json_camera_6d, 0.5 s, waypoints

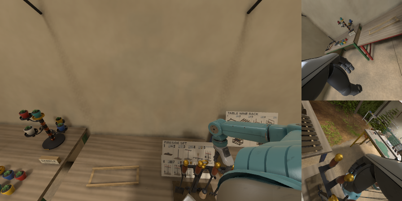R 356 334 647, -6 74 67, 34 65 -68, 29, tips 16 25 124, 21 70 125, 4 68 125. L -373 769 137, 0 84 54, 65 41 -64, 49, tips 15 -15 124, 21 -79 126, 4 -79 125. Base. Head -41 33. Camera 1705, 0 -84 -54
{"right": {"position": [0.356, 0.334, 0.647], "rotation": [0.937, -0.188, 0.293, 0.342, 0.651, -0.678], "gripper": 0.029, "thumb": [0.016, 0.025, 0.124], "index": [0.021, 0.070, 0.125], "middle": [0.004, 0.068, 0.125]}, "left": {"position": [-0.373, 0.769, 0.137], "rotation": [0.758, -0.354, 0.548, 0.652, 0.409, -0.639], "gripper": 0.049, "thumb": [0.015, -0.015, 0.124], "index": [0.021, -0.079, 0.126], "middle": [0.004, -0.079, 0.125]}, "base": [0.000, 0.000, 0.000], "head": [-0.707, 0.568]}

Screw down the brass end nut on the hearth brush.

{"right": {"position": [0.356, 0.334, 0.647], "rotation": [0.938, -0.186, 0.293, 0.341, 0.652, -0.677], "gripper": 0.021, "thumb": [0.015, 0.026, 0.124], "index": [0.021, 0.063, 0.125], "middle": [0.004, 0.062, 0.125]}, "left": {"position": [-0.373, 0.769, 0.137], "rotation": [0.758, -0.354, 0.547, 0.652, 0.409, -0.638], "gripper": 0.049, "thumb": [0.015, -0.014, 0.124], "index": [0.021, -0.079, 0.126], "middle": [0.004, -0.079, 0.125]}, "base": [0.000, 0.000, 0.000], "head": [-0.706, 0.568]}
